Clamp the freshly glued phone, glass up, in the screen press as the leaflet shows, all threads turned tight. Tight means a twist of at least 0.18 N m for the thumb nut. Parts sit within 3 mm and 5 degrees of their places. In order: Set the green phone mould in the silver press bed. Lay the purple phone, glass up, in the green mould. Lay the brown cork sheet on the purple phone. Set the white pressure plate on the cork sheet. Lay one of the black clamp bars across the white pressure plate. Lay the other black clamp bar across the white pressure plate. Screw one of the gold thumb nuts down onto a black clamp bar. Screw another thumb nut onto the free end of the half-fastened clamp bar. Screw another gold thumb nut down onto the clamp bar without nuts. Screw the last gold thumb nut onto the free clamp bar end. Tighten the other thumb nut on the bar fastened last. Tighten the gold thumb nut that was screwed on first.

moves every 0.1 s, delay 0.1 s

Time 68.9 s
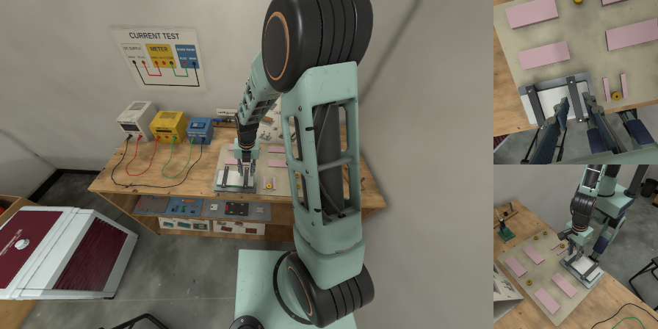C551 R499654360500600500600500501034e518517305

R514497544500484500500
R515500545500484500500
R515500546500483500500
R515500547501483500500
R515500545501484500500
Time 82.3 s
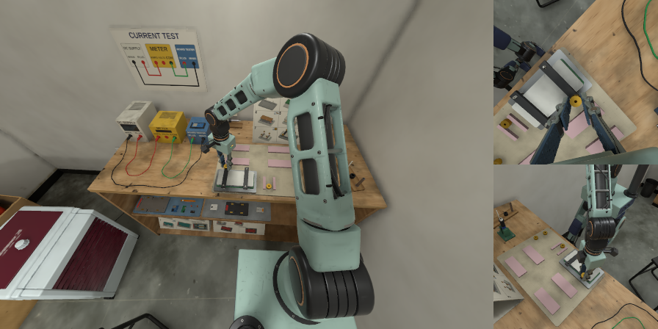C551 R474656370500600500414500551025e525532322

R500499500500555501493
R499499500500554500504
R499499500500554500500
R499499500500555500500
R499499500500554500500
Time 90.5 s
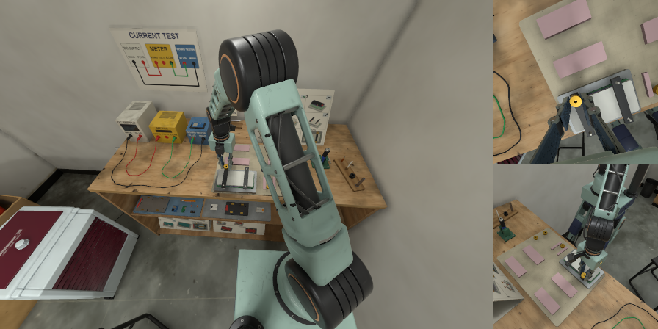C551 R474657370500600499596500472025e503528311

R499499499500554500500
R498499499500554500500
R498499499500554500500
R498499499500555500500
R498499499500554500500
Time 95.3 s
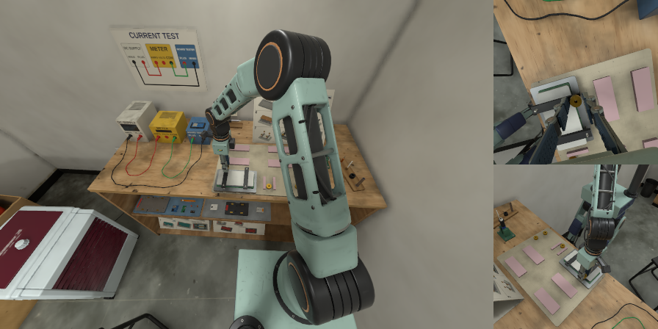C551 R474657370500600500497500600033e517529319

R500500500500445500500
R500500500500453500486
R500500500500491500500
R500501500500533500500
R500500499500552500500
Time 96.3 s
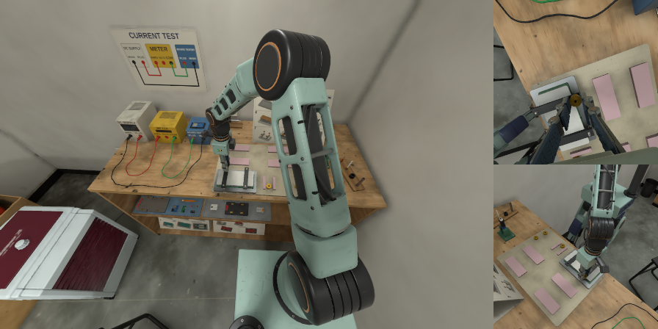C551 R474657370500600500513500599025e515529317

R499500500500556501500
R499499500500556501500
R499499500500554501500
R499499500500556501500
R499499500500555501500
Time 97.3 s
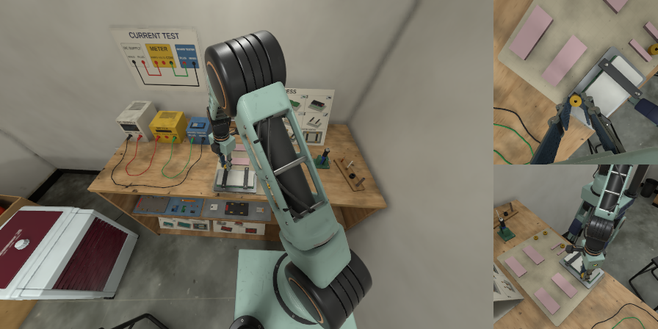C551 R474657370500600500573500431025e498528308

R499499500500555500500
R499499499500555500500
R499499499500555500500
R499499499500555500500
R498499499500556500500
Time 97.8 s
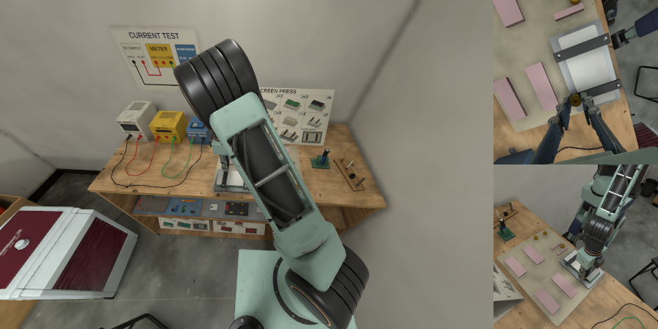C551 R474657370500600500477500403025e489530304

R498499499500555500500
R498499498500556501500
R498499498500552501500
R498499498499531500500
R498499498499511500500
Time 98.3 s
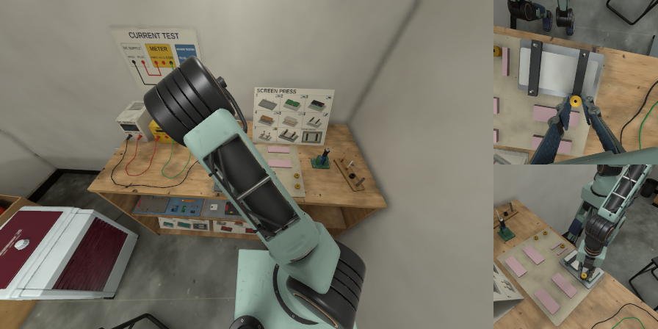C551 R474657370500600501405500470025e480534299

hold
hold
R500500500500500500500
hold
hold
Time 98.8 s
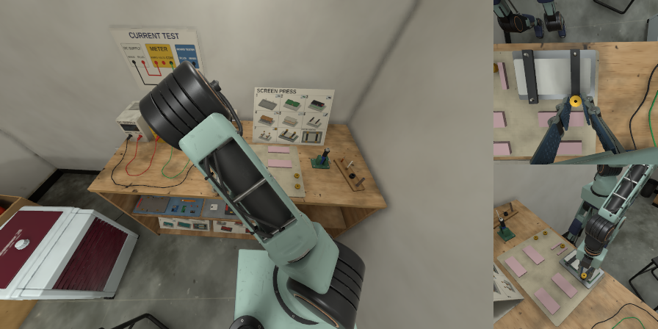C551 R474657370500600500402500480025e479535299

hold
R500500500500500500500
hold
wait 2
R499500499500475500510
R498499498500452500508
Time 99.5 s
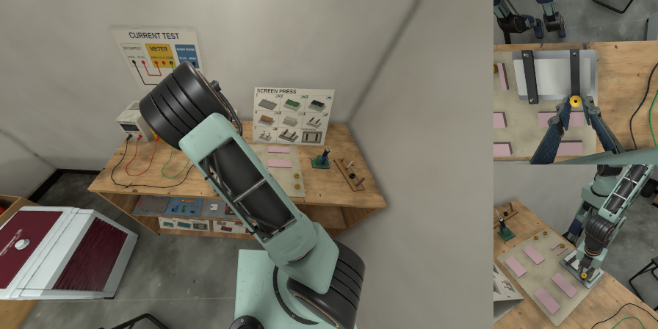C551 R475657370500600500402500481025e479535299

R499500499500444500500
R501500500500445500500
R501500500500446500500
R501500500500446499500
R500500500500446500500
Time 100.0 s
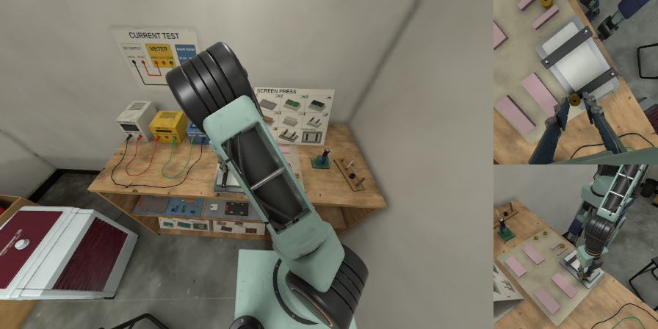C551 R474657370500600500470500405033e488531303

R500500500500446500500
R501500500500446500500
R500500500500446500500
R500499501500446500500
R501500500500445500500
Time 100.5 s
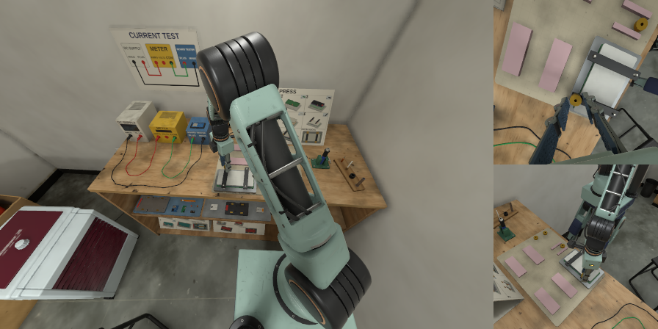C551 R474657370500600500566500425033e496528308

R501500500500445500500
R501500500500445499500
R500500500500447499500
R500500500500446500500
R500500500500445500500
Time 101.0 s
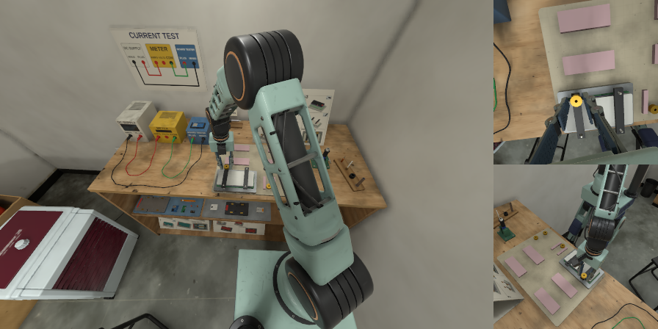C551 R474657370500600500598500519033e505527312

R500500500500446500500
R500501499499446499500
R501501500500446499500
R500500500500445500500
R500500500500446500500
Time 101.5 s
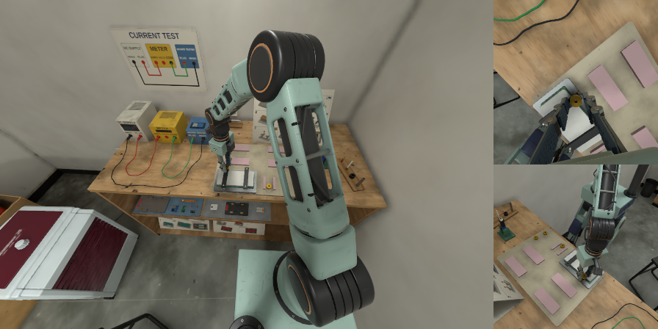C551 R474657370500600500535500594033e514528317

R501500501500445500500
R501501500499446499500
R500501500499447499500
R500500500500446500500
R501500500500446500500
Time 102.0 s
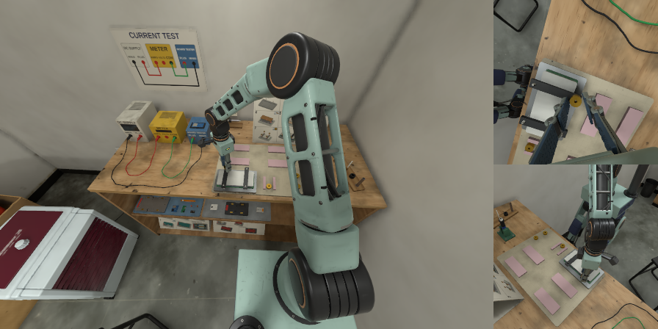C551 R474657370500600500438501578033e522531322

R500500500500453500486
R499500500500490500500
R500500500500529500500
R500500500500548500500
R500500500500551501500
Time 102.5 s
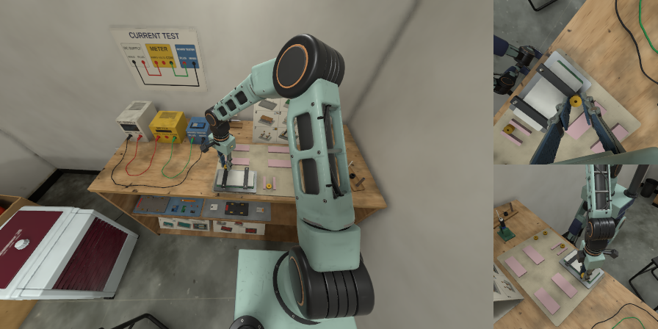C551 R474657370500600500419500558025e526532323

R500500500500551501493
R500500500500550500500
R500500500500551500504
R499499500500551500500
R499499500500551500500
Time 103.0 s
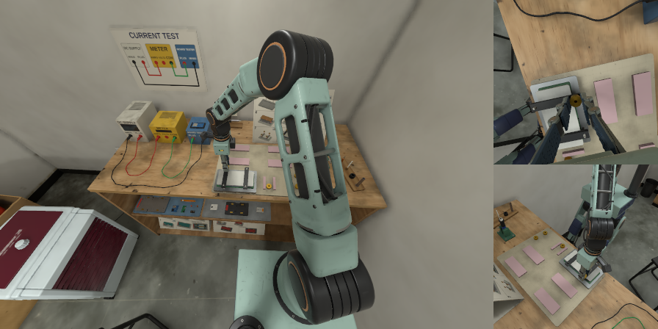C551 R474657370500600500511500599025e518529319

R499499500500551500500
R499499500500550500500
R499499500500550500500
R499499500500551500500
R499499500500551500500
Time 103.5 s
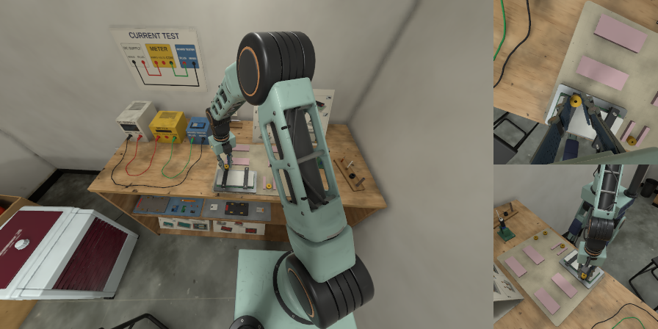C551 R474657370500600500583500556025e509528315

R499499500500551501500
R499499500500551501500
R499499500500551501500
R499499500500550500500
R499499500500551500500
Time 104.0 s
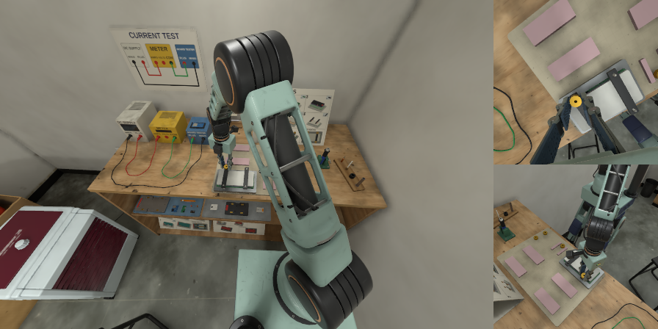C551 R474657370500600499589500455025e501528310

R499499500501548500500
R499499500501530500500
hold
R499499500500501501500
hold
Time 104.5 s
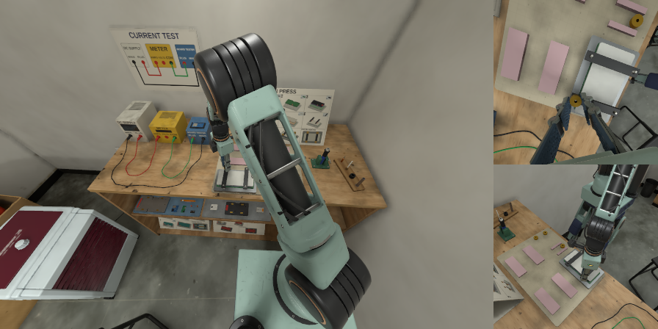C551 R474657370501600500552499415025e496529307

hold
R499499500500499500510
R499499500500499500509
hold
hold
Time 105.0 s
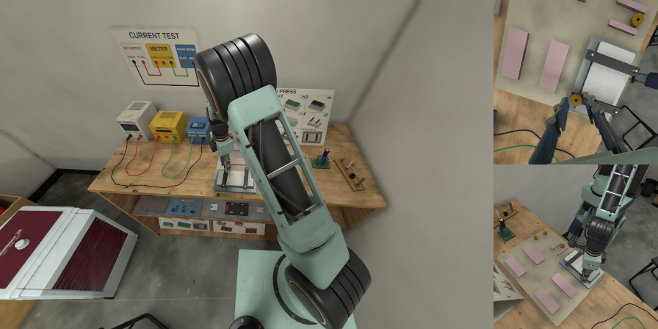C551 R474657370500600500552500415034e496529308

R501499499
R501491499
R504483499500498500500
R518484499500492500500
R534490498500487500500
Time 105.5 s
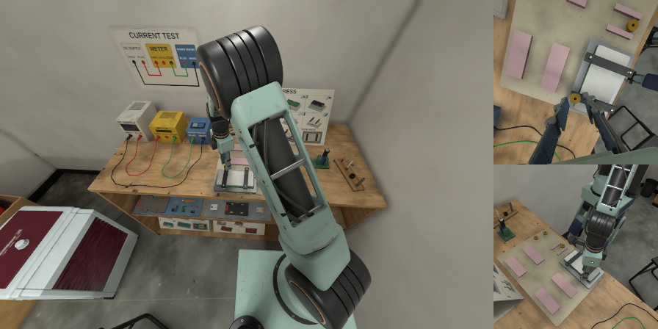C551 R475652370500600500555500417034e497526306

R544496498500484500500
R547499497500482500500
R547500497500482500500
R546500497500483499500
R547501497499483499500
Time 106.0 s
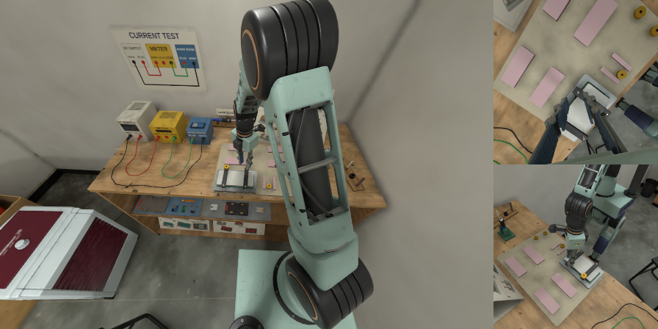C551 R499650369500600501578501438034e511520305

R548500497499483500500
R548500497500482500500
R547500498500482499500
R547500497500482499500
R548500497500483499500
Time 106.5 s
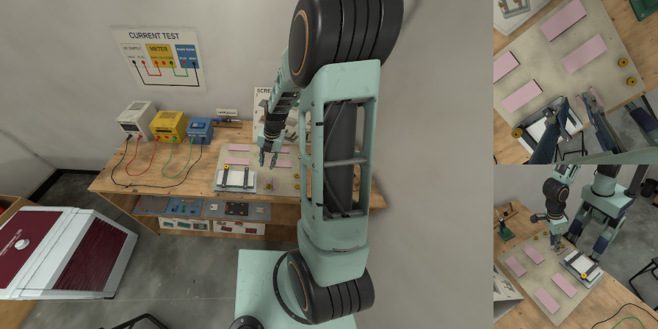C551 R525650367500600500594500467034e525517306

R548501497500483499500
R548502497500482499500
R547504497499482500500
R545507497499483500500
R538514498500485499500
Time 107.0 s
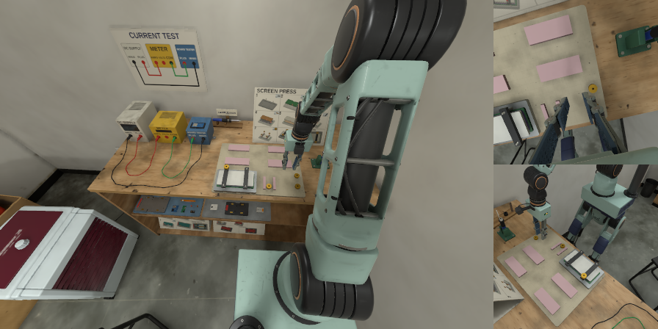C551 R551652366500600500600500500034e539517306

R529519498500487499500
R517518499500490500500
R508514500500493500500
R502507500
hold
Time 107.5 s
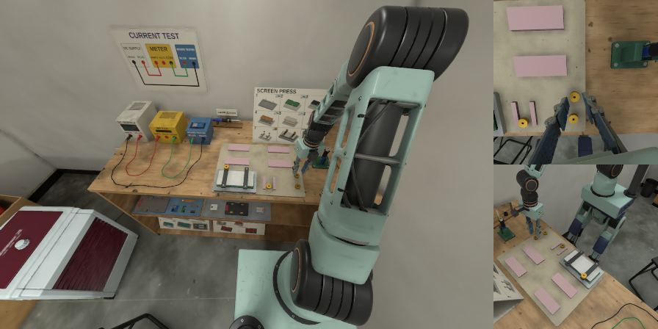C551 R562660365499600499598501519034e549521311

R500500500
hold
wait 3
R498509499500496500500
R497517498500493500500
R498517499
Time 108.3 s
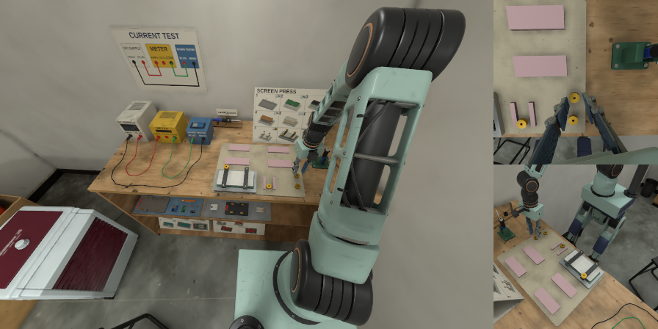C551 R561661365500600500598500521034e549522312

R499511500
R500506500
hold
hold
R500499500501500500481
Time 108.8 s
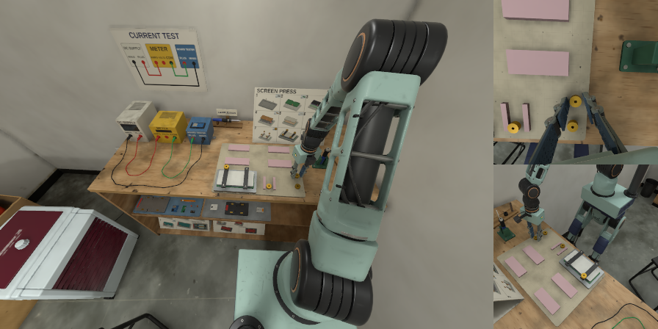C551 R561667365500600499597500525034e550525315

hold
hold
hold
hold
hold
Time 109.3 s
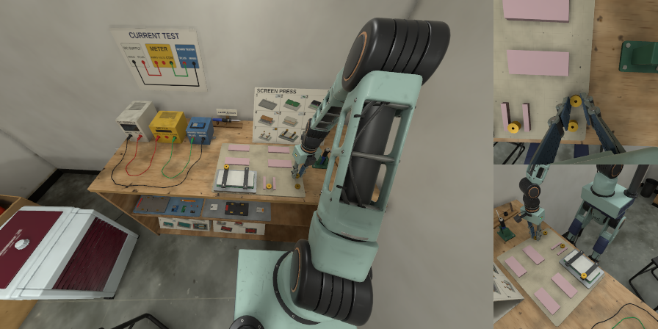C551 R561667365500600500597500525024e550525315

hold
hold
R499491500500498500500
R497480499500495500500
R488472496499491499500
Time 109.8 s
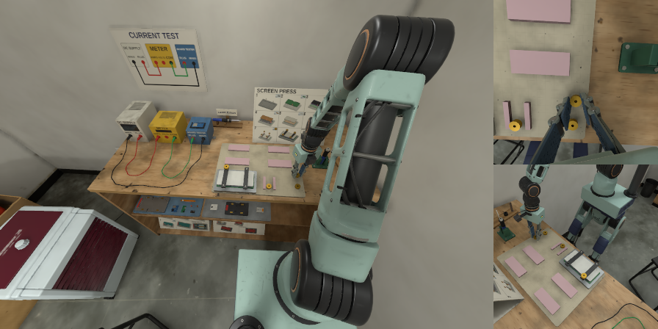C551 R560664365500600501596500527024e550524314

R477470495499487499500
R466474494500484500500
R458481491500483501500
R454488490499483500500
R451493490499482500500
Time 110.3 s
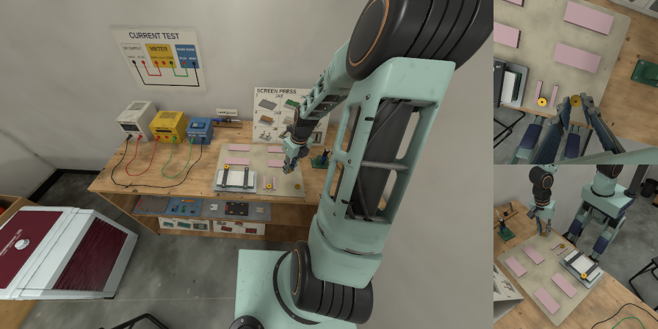C551 R544651361500600501586500552024e543515303

R451496490500482500500
R453498490500483501500
R451499490499482501500
R451500491499483500500
R452500490500483500500
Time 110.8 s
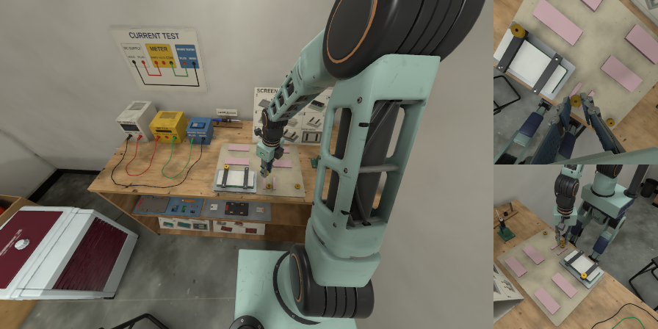C551 R518649355500600500564500577024e534512300

R452500490500483501500
R452500490500482501500
R451500490500482501500
R451499490500482500500
R453500490500483500500
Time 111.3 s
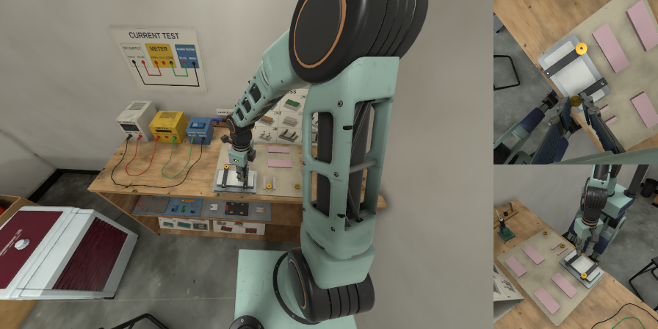C551 R492649350500600500535500594024e525513300

R458503491500485501500
R465505492500487501500
R476507495500490501500
R487509497500494501500
R495506499
